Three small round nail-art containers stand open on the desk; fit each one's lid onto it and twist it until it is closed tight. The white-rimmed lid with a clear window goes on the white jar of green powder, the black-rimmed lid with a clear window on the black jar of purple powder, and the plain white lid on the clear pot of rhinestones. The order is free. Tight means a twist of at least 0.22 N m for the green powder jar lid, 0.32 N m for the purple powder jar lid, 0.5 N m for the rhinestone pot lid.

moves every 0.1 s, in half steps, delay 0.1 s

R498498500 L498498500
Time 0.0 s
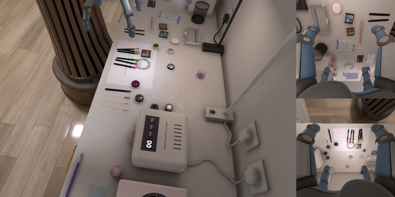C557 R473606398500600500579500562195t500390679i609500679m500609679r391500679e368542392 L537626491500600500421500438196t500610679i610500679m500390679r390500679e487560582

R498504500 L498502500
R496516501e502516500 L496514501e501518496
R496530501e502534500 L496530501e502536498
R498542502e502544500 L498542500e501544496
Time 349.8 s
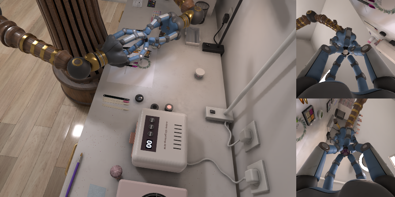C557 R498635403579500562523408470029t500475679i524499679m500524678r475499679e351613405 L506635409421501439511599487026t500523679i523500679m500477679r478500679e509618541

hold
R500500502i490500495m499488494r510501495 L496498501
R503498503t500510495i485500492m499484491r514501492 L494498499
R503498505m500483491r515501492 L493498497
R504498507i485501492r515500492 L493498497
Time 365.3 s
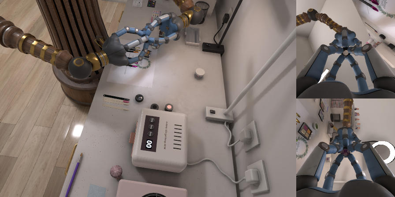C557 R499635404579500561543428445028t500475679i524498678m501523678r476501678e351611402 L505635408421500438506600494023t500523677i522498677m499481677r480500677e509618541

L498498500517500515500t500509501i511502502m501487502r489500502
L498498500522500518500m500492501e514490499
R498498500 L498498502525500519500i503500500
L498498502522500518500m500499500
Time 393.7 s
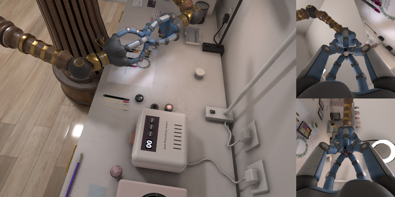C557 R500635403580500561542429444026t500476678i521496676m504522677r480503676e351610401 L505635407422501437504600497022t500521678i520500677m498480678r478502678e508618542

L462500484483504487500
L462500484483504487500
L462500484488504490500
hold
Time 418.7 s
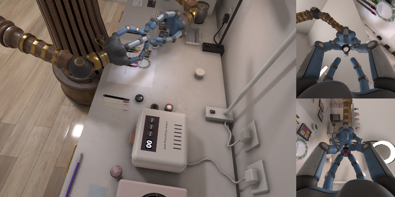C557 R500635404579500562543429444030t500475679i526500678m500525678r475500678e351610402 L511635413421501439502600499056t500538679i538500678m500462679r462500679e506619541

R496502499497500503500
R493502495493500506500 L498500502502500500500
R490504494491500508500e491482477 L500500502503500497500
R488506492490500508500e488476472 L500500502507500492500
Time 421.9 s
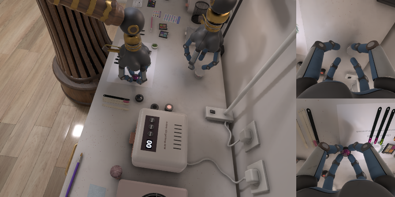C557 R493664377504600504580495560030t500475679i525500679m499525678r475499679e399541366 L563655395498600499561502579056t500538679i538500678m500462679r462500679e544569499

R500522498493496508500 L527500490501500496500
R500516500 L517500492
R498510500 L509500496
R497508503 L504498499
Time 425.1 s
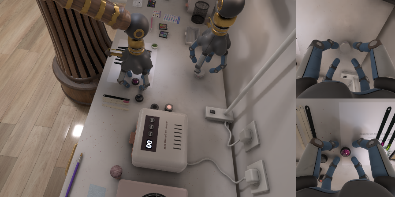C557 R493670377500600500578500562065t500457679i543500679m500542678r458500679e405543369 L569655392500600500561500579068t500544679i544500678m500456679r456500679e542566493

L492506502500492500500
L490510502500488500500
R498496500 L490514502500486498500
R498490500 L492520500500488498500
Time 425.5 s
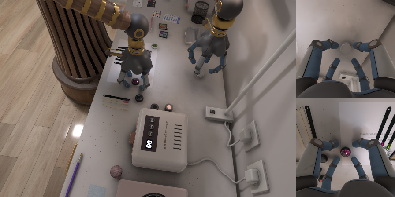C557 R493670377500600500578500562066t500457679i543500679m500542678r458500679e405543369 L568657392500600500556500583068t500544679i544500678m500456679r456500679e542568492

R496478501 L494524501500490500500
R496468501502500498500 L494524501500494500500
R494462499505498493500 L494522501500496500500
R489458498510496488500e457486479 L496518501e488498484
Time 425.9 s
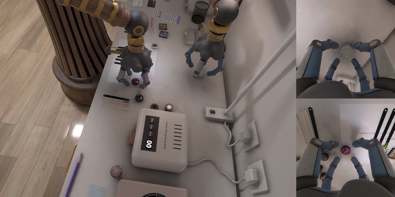C557 R493666377500600500578500562066t500457679i543500679m500542678r458500679e403541368 L567663392500600500550500587068t500544679i544500678m500456679r456500679e540570491

R485462497514494481500e435494475 L498512502
R481472496519494475500 L498506502
R481480496521494473500 L496504501
R481488496521492473500
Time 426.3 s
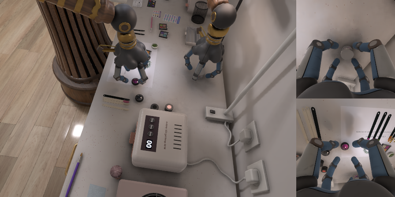C557 R491659376514599510575483564066t500457679i543500679m500542678r458500679e389539362 L567666392500600500549500587068t500544679i544500678m500456679r456500679e539571490

R483492496519492473500
R483494498517494476500e427548502 L498498502
R485496499514496479500e442546506
R487498499512498481500e455542508
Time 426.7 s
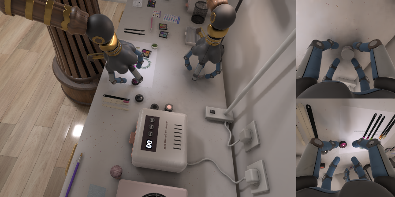C557 R488656376531592525566460564066t500457679i543500679m500542678r458500679e371548360 L567666392500600500549500587068t500544679i544500678m500456679r456500679e539571490

R492498500509498486500e469538509
R494498499504498491500
R496498501503498495500
hold
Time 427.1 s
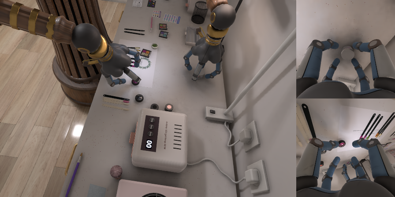C557 R486656375540586531560449562066t500457679i543500679m500542678r458500679e362555362 L567666392500600500549500587068t500544679i544500678m500456679r456500679e539571490

hold
hold
hold
Lt500497502i497500501m500503501r503500501
Lt500497502
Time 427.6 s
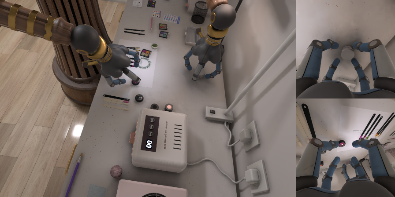C557 R486656375541585532559448562066t500457679i543500679m500542678r458500679e361556362 L567666392500600500549500587068t500544679i544500678m500456679r456500679e539571490

Lt500497501
Lt500494500i497500501m500503501r504500500
Lt500493499r504500499
Lt500493499i497500500m500503500
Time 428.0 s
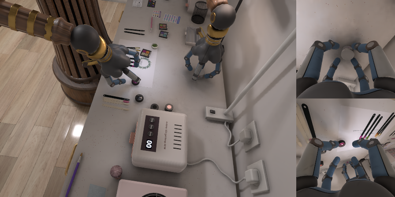C557 R486656375541585532559448562066t500457679i543500679m500542678r458500679e361556362 L567666392500600500549500587059t500538681i540500680m500460680r460500680e539571490

Lt500493498i497500500m500503500
hold
Li497500500m500503500
hold
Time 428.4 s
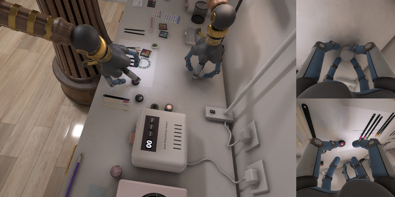C557 R486656375541585532559448562066t500457679i543500679m500542678r458500679e361555362 L567666392500600500549500587049t500531679i537500680m500463680r462500679e539571490

Lt500498500i497500500m500503500r501501500
Lm500503500r502502500
Lt500498500i497500500r503502500
Lm500503500
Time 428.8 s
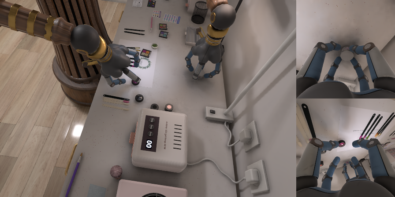C557 R486656375541585532559448562066t500457679i543500679m500542678r458500679e361555362 L567666392500600500549500587044t500529679i534500680m500466680r462500679e539571490

Li497500500m500503500
Lt500500499i497500500
Lm500503500r502501499
Lt500501499i497500500m500503500
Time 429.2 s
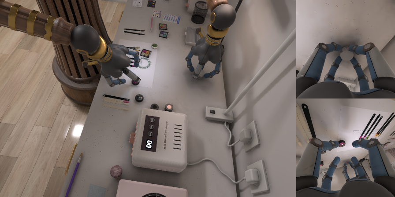C557 R486656375541585532559448562066t500457679i543500679m500542678r458500679e361556362 L567666392500600500549500587041t500530679i531500680m500469680r463500679e539571490

Lt500501500m500503500r501500499
Li497500500m500504499r500500499
Lt500499500i497500500m500504499r499500499
hold
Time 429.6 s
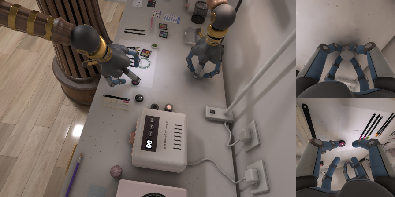C557 R486656375541585532559448562066t500457679i543500679m500542678r458500679e361556362 L567666392500600500549500587040t500531679i528500680m500472680r463500679e539571490

hold
Lt500497500i497500500m500505499r500500501
Lt500496500
Lt500494499i497500500m499505498
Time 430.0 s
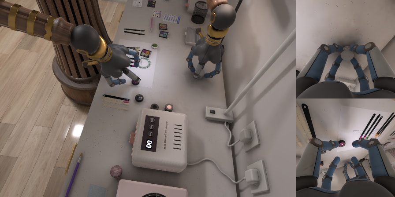C557 R486656375541585532559448562066t500457679i543500679m500542678r458500679e361556362 L567666392500600500549500587039t500531680i526500680m500473681r462500679e539571490

Lt500494498i496500499m499506497
Lt500493497i496500499
Lt500495497i495500499r501500500
Lt500500499i495500498m501507498
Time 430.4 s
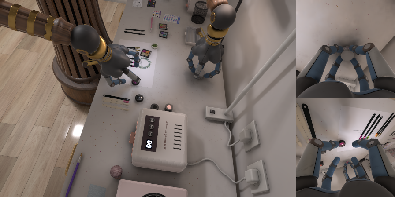C557 R486656375541585532559448562066t500457679i543500679m500542678r458500679e361556362 L567666392500600500549500587037t500529680i523500680m499473681r462500679e539571490

Lt500501498i492501496m502512495r502500499
Li490501495m503515494r503499499
Lt500498498i488500494m504516492r504499498
Lt500494498i487498494m504516492r505498498
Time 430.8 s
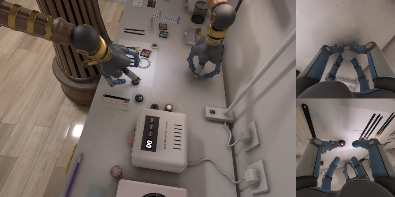C557 R486656375541585532559448562066t500457679i543500679m500542678r458500679e361556362 L567666392500600500549500587037t500533679i521502679m499477680r462500679e539571490

Lt500491498i486496493m505516491r506498498
hold
hold
Lt500496499i499497500m499500500r500501500
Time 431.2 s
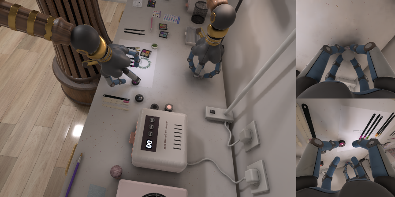C557 R486656375541585532559448562066t500457679i543500679m500542678r458500679e361556362 L567666392500600500549500587035t500532680i521502679m501478679r463499679e539571490

Lt500490498i498496499m498500500r508501500
Lt500486497i497494499m498501500r508502501
Lt500483495i494496497m499506498r508502501
Lt500483494i492499497m501511496r511503499
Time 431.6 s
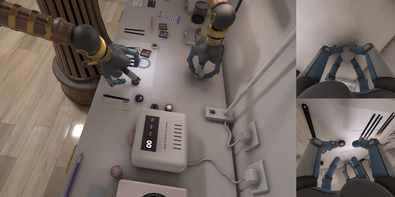C557 R486656375541585532559448562066t500457679i543500679m500542678r458500679e361555362 L567666392500600500549500587036t500528680i522497680m498472681r463499681e539571490

Lt500485492i491503495m503517492r516505495
Lt500487491i490508495m505518492r517507493
hold
Lt500501499i499503499m501506497r505502496
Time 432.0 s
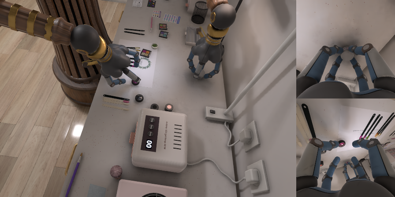C557 R486656375541585532559448562066t500457679i543500679m500542678r458500679e361556362 L567666392500600500549500587035t500527679i521498680m500473681r463499682e539571490

Li497503498m500509495r504503496
Lt500497499i494502498m499512494r506504497
Lt500493498i491502497m499515493r510504495
Lt500488496i489500496m498516492r514503494
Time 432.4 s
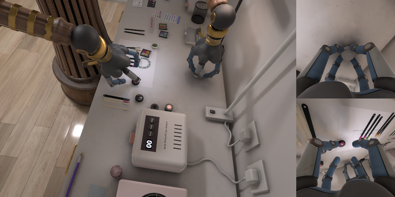C557 R486656375541585532559448562066t500457679i543500679m500542678r458500679e361556362 L567667392500600500549500587036t500532680i522502680m500476679r463501680e539571490

Lt500484494i488498495r517501493
Lt500480491i487496494m499515493r517500494
hold
Lt500497498i499500499m501502499r505499499
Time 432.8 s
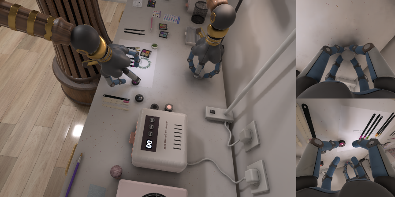C557 R486656375541585532559448562066t500457679i543500679m500542678r458500679e361555362 L567666392500600500549500587035t500529680i521499680m499475680r463500680e539571490

Lt500496498i498502498m502505498r509500498
Lt500495497i497504497m502509496r514501496
Lt500492495i494504495m502513494r515503495
Lt500489495i491504495m500516493r517504494
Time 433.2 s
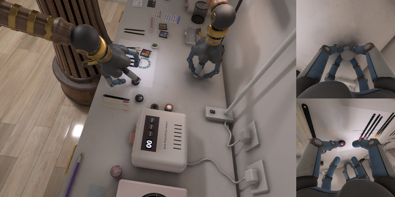C557 R486656375541585532559448562066t500457679i543500679m500542678r458500679e361555362 L567666392500600500549500587036t500530680i523501680m502474680r464498680e539571490

Lt500486494i488502495m497517492r518505493
Lt500483492i487499495m495517491r518506492
hold
Lt500496499i497498499m498501499r503500498
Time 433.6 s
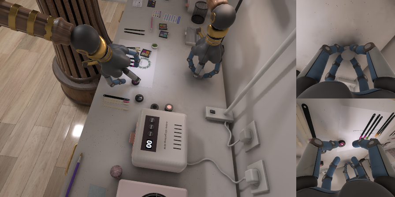C557 R486656375541585532559448562066t500457679i543500679m500542678r458500679e361555362 L567666392500600500549500587035t500531680i522501679m501476679r464500680e539571490

Lt500493499i496498499m498503499r507499497
Lt500490498i494498499m499505498r511499495
Lt500487496i492498498m499509496r514500494
Lt500486494i490500496m499513494r517502493
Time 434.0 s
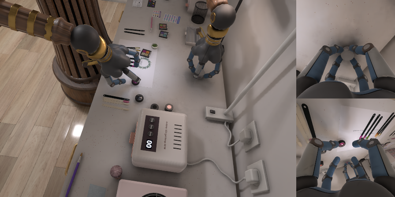C557 R486656375541585532559448562066t500457679i543500679m500542678r458500679e361556362 L567666392500600500549500587036t500529681i522498681m500473681r463498680e539571490

Lt500486492i488502494m499517492r517504493
Lt500486491i488504494r517506493
Lt500495498i497504497m500508497r507504498
Lt500492498i497505497m500511495r510505497
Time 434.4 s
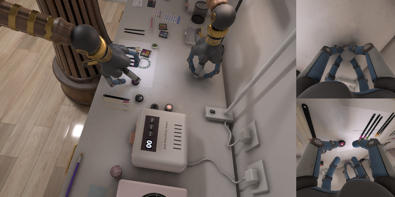C557 R486656375541585532559448562066t500457679i543500679m500542678r458500679e361556362 L567666392500600500549500587035t500528679i521499680m500474681r464498680e539571490

Lt500488497i497506496m499515493r514506495
Lt500483495i493505496m499517492r516506495
Lt500478491i491503495m498517491r516506493
Lt500474487i488501495m497517491r517506492
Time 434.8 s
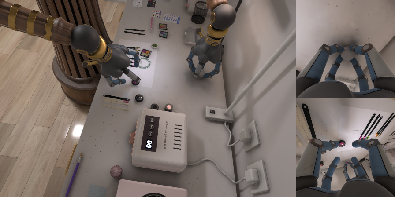C557 R486656375541585532559448562066t500457679i543500679m500542678r458500679e361555362 L567666392500600500549500587035t500530682i523502679m501476680r464500681e539571490

hold
hold
Lt500496497i498500500m501504499r506500498
Lt500494495i497501500m502508497r511500497
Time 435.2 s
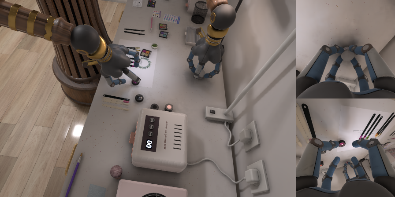C557 R486656375541585532559448562066t500457679i543500679m500542678r458500679e361556362 L567666392500600500549500587034t500528681i521499679m499474680r463500680e539571490

Lt500491493i496502500m503512496r515500495
Lt500487492i493503498m502515494r516502494
Lt500483491i490504496m500517492r517504493
Lt500480491i487503493m497518491r518506492
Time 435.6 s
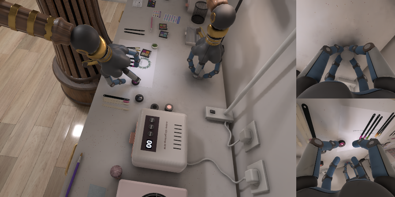C557 R486656375541585532559448562066t500457679i543500679m500542678r458500679e361555362 L567666392500600500549500587035t500529679i523500681m503474681r465497680e539571490

hold
L499498504
hold
hold
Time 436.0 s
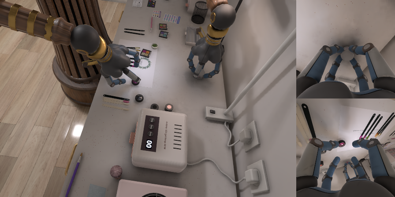C557 R486656375541585532559448562066t500457679i543500679m500542678r458500679e361556362 L567666392500600500549500587034t500528679i522500680m501474681r464498680e539571490

hold
L500496502
L500492502
L498488502
L498486502
L498490502
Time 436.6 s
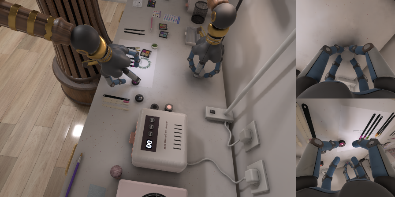C557 R486656375541585532559448562066t500457679i543500679m500542678r458500679e361556362 L567665392500600500549500587034t500528679i522500680m501474681r464498680e539570491

hold
hold
Lt500495498i491500496m499510496r509502497
Lt500486493i479500488m499523488r522502490
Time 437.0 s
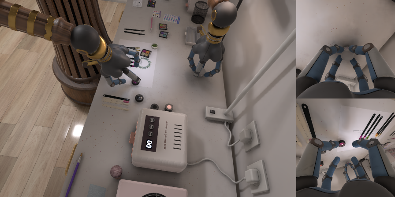C557 R486656375541585532559448562066t500457679i543500679m500542678r458500679e361556362 L567664392500600500549500587035t500528679i522500680m501474681r464498680e539570491

Lt500478488i468500479m499534479r533502482
Lt500474485i465501476m499537476r537502479
L498496502i466501478
Lm498535478
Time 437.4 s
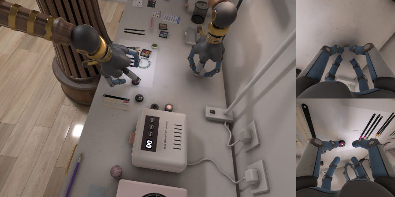C557 R486656375541585532559448562066t500457679i543500679m500542678r458500679e361556362 L567664392500600500549500587033t500528679i520500679m502476680r464497680e539570491

Lr537504480
hold
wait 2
L499492504t500479488i472502483m497530482r531504484
L497486505t500481491i476502487m497526486r527504487
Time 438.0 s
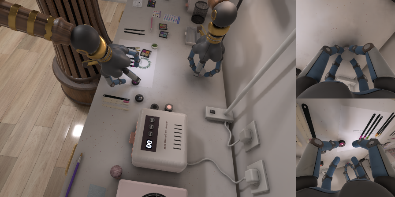C557 R486656375541585532559448562066t500457679i543500679m500542678r458500679e361555362 L567664392500600500549500587033t500528679i520499679m502476680r464497680e539570491

L491480506498500500500t500483492i479502489m497523488r524504489
L485474507t500485492i481502490m497521489r522504490
L476472511497500505500t500485493i482502491m497519491r521504491
L466472515493500508500t500486493i484502491m498518491r520503491
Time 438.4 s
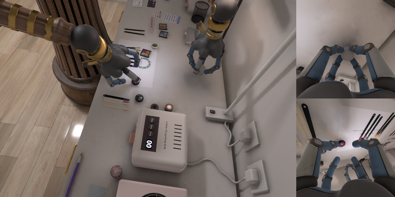C557 R486656375541585532559448562066t500457679i543500679m500542678r458500679e361556362 L565660393500600499549501587034t500529680i521500680m501476680r464499680e541570494

L458474521490500512500
L452474525489500517500t500485493i482502491m498519491r522503491
L444474526486500519500t500484492i481502490m498520490r523503490e508526556
L438476528483500524500t500483492r524503490e501534563
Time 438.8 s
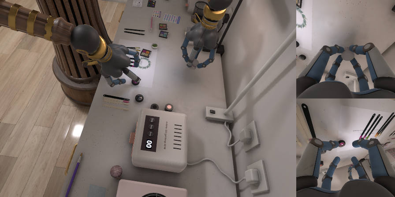C557 R486656375541585532559448562066t500457679i543500679m500542678r458500679e361556362 L555654397490599491548512587034t500529680i521500680m501476680r463499680e544574505

R498498502502500498500 L439476530480500529500r523503490e494542565
R497496505503502495500 L438478528478500531500e487548564
R495492505505502495500 L442478525478502529500
R495488505507500492500 L444480524478502529500
